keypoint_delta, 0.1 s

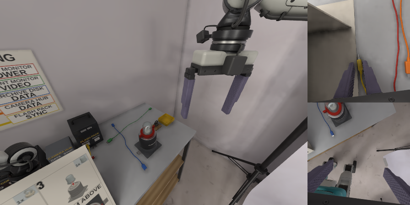R 159 183 255, 0 100 0, 99 0 16, 128. L -450 561 124, -7 95 -30, -76 15 63, 21. Base. Camera 1392, 0 51 86, 100 0 0

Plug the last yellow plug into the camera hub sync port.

R500500500 L500513500500500500500500500 B500500500
